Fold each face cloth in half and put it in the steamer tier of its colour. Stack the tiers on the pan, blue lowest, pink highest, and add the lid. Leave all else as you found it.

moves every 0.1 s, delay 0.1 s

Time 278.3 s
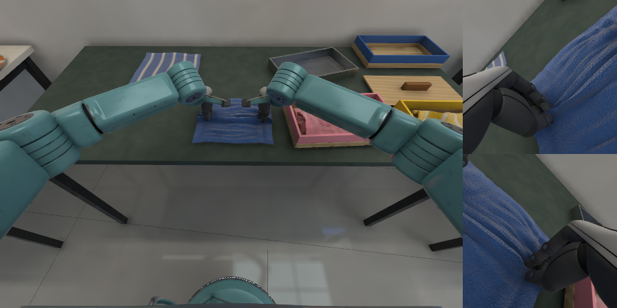C554 R526612368500600500503500600002t514534624i521549625m505555624e582564296 L480612369500600500497500400003t517461623i522444625m504441623e420562300 E500555

R501491500t505519494i500485494 L499490500
R500489501 L499488500499500500500
R500488500 L500488500
R500487500 L501487500
R500485500t502518494i494488495m500498500 L500485500
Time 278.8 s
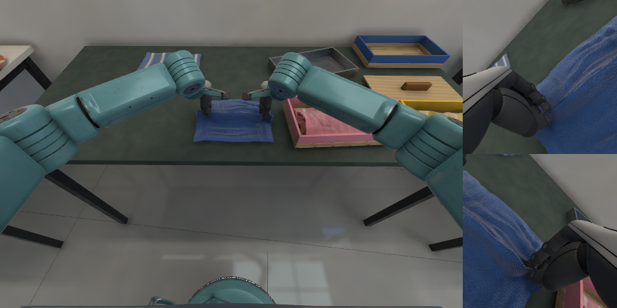C554 R527607368500600500503500600000t515536624i525548625m504553623e583563296 L480607369500600499497499400003t517461623i522444625m504441623e420560301 E500555

R500482500 L500483500
R500482500 L500483500
R500489500i497486494m500497499 L500488500
hold
hold
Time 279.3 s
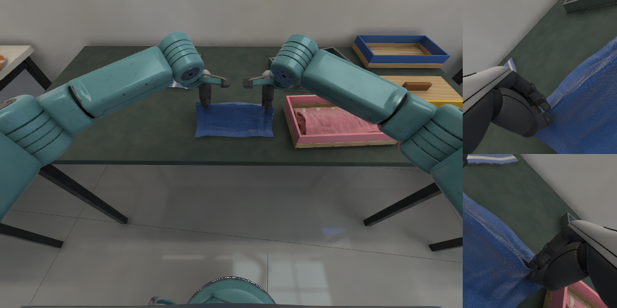C554 R527599368500600500503500600000t513536624i524548625m504552624e583559297 L480599369500600499497499400003t517461622i522444625m504441623e420557302 E500555

Ri495488495
Rt503518493i494490495
Ri495488495
Rt507518494i501486494 Lt500487496
hold
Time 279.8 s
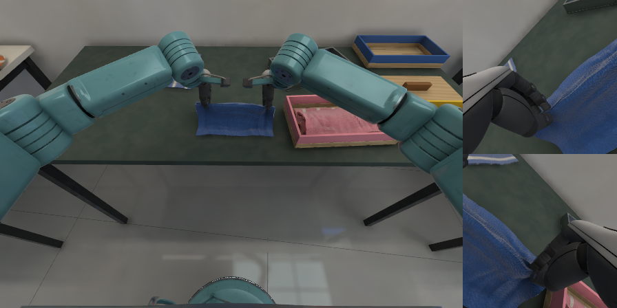C554 R526599368500600500503500600000t511536624i521548625m504553624e583559297 L480599369500600499497499400003t517460622i522444625m504441623e420557302 E500555

Li498513496
Lt500487495m500502500
Li498514495
Lt501486495i498514495
Lt501485494m500502499
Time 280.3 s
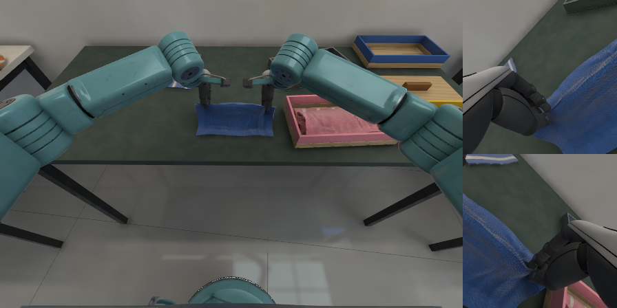C554 R527599368500600500503500600000t511537624i521548625m504553624e583559297 L480599369500600499497499400002t516460623i521444626m504443623e420557302 E500555

R501494500 L500494501i498514494
R501483500 L500483501i499515494
R501473500 L500473500
R500471500e501483505 L499471499e498483504
R500472501 L499472500501500500500
R500475500 L499474500
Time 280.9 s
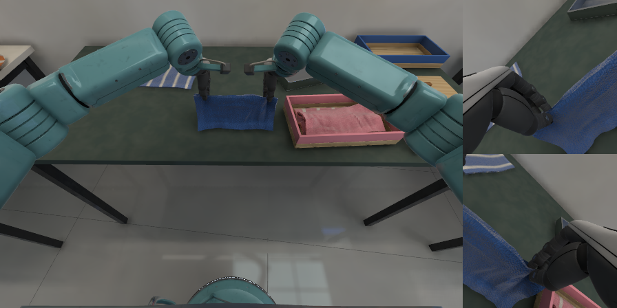C554 R527590368500600500503500600000t511537624i521548625m504553624e583554299 L480590369500600499497499400002t516461623i522445626m504443623e420552303 E500555

R500476498 L500476498
R500478495 L500478495
R500478490 L500479490
R500480484 L499480484
R500481479 L499482479
